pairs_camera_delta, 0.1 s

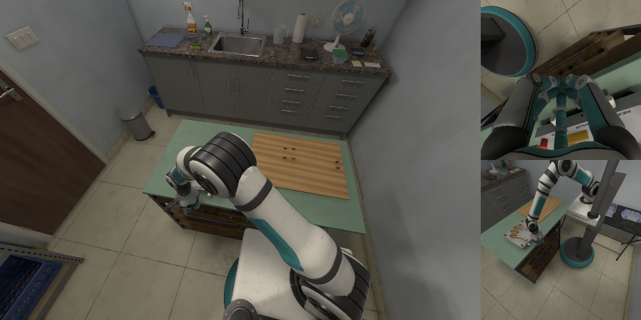R -242 226 868, -1 64 77, 11 -76 64, 14, tips 0 -16 145, 12 -4 146, 9 11 143, -8 13 144, -11 -3 146. Base. Head 12 54. Camera 1699, 0 -58 -81

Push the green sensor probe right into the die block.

position x=+0 y=+5 z=+7 rotation rx=+0.1 ry=-0.1 rz=+0.1 grip=-14 thumb thumb_x=+2 thumb_y=+9 thumb_z=-5 index index_x=-15 index_y=-2 index_z=-8 middle middle_x=-6 middle_y=-7 middle_z=-5 ring ring_x=+2 ring_y=+0 ring_z=+0 little little_x=+17 little_y=-2 little_z=-10 | base forward=+0 left=+0 turn_left=+0.0
